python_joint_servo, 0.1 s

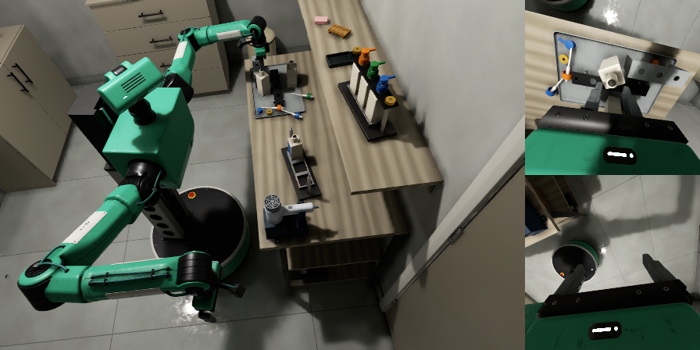R joints 18 116 -7 105 117 -95 10, 403 -564 331, 0 0 -100, 0 -100 0, 110. L joints 121 101 -106 112 -90 105 25, 380 593 183, 0 0 -100, -23 97 0, 38. Torso joints 528. Base. Camera 650 -773 1250, -15 55 -82, 99 11 -10
right.servo_j([0.310, 2.031, -0.129, 1.824, 2.049, -1.651, 0.171])
right.gripper.move(0.110)
left.servo_j([2.108, 1.759, -1.852, 1.951, -1.569, 1.837, 0.434])
left.gripper.move(0.038)
torso.move(0.528)
base.move(0.000, 0.000, 0.000)

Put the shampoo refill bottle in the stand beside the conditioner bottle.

right.servo_j([0.309, 2.031, -0.127, 1.824, 2.050, -1.652, 0.171])
left.servo_j([2.124, 1.777, -1.900, 1.968, -1.588, 1.811, 0.576])
